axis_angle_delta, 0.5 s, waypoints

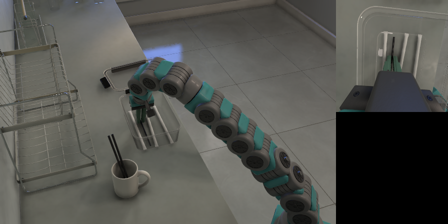R 704 8 789, 20 -20 -96, -71 -70 0, 6. Camera 148 897 1699, 34 -69 -64, -90 -44 0

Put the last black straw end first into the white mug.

position: 0.7 4.1 12.9; rotation: -0.47 -0.85 0.24 21.4; gripper: 0.7
